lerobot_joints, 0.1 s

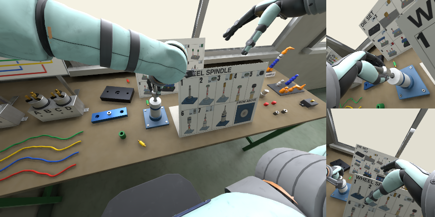R joints 127 119 -77 125 -96 89 -142, 378 -314 385, 12 46 -88, 97 -26 0, 81, tips 13 -10 103, 18 89 104, 3 90 105. L joints 130 18 -95 91 114 -96 142, 456 -117 187, 0 -1 -100, -98 -22 0, 20, tips 13 -24 104, 20 -57 105, 5 -57 105. Torso joints 225. Base. Head -19 44. Camera 146 -30 492, 57 -23 -79, -32 -95 5
{"right_j1.pos": 127.3, "right_j2.pos": 118.6, "right_j3.pos": -77.2, "right_j4.pos": 125.1, "right_j5.pos": -95.6, "right_j6.pos": 88.6, "right_j7.pos": -142.2, "right_grip.pos": 100, "right_thumb_x.pos": 12.7, "right_thumb_y.pos": -10.4, "right_thumb_z.pos": 103.3, "right_index_x.pos": 17.8, "right_index_y.pos": 89.0, "right_index_z.pos": 104.3, "right_middle_x.pos": 3.4, "right_middle_y.pos": 89.6, "right_middle_z.pos": 105.3, "left_j1.pos": 129.7, "left_j2.pos": 17.9, "left_j3.pos": -95.1, "left_j4.pos": 90.7, "left_j5.pos": 113.8, "left_j6.pos": -95.6, "left_j7.pos": 141.8, "left_grip.pos": 25, "left_thumb_x.pos": 12.8, "left_thumb_y.pos": -23.8, "left_thumb_z.pos": 104.0, "left_index_x.pos": 20.0, "left_index_y.pos": -56.7, "left_index_z.pos": 105.2, "left_middle_x.pos": 4.7, "left_middle_y.pos": -56.8, "left_middle_z.pos": 104.6, "t1.pos": 224.8, "forward.pos": 0.0, "left.pos": 0.0, "turn_left.pos": 0.0, "pan.pos": -18.9, "tilt.pos": 43.7}

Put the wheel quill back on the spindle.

{"right_j1.pos": 127.4, "right_j2.pos": 118.7, "right_j3.pos": -77.2, "right_j4.pos": 125.1, "right_j5.pos": -95.6, "right_j6.pos": 88.6, "right_j7.pos": -142.3, "right_grip.pos": 100, "right_thumb_x.pos": 12.6, "right_thumb_y.pos": -10.3, "right_thumb_z.pos": 103.3, "right_index_x.pos": 17.8, "right_index_y.pos": 89.0, "right_index_z.pos": 104.3, "right_middle_x.pos": 3.4, "right_middle_y.pos": 89.6, "right_middle_z.pos": 105.3, "left_j1.pos": 129.7, "left_j2.pos": 17.5, "left_j3.pos": -95.5, "left_j4.pos": 90.8, "left_j5.pos": 113.4, "left_j6.pos": -95.5, "left_j7.pos": 142.5, "left_grip.pos": 7, "left_thumb_x.pos": 14.7, "left_thumb_y.pos": -40.2, "left_thumb_z.pos": 98.6, "left_index_x.pos": 18.9, "left_index_y.pos": -48.8, "left_index_z.pos": 103.3, "left_middle_x.pos": 5.4, "left_middle_y.pos": -50.0, "left_middle_z.pos": 102.1, "t1.pos": 224.8, "forward.pos": -0.1, "left.pos": -0.1, "turn_left.pos": 0.0, "pan.pos": -18.9, "tilt.pos": 43.7}
